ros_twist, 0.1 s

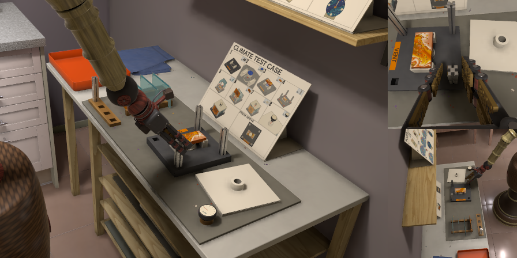R 623 112 118, 66 2 -75, 3 -100 0, 39. Camera 86 -856 836, 44 73 -52, 88 -48 7

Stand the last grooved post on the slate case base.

twist: {linear: {x: -0.007, y: 0.031, z: 0.197}, angular: {x: 0.02, y: 0.08, z: 0.10}}
gripper: {position: 0.039}
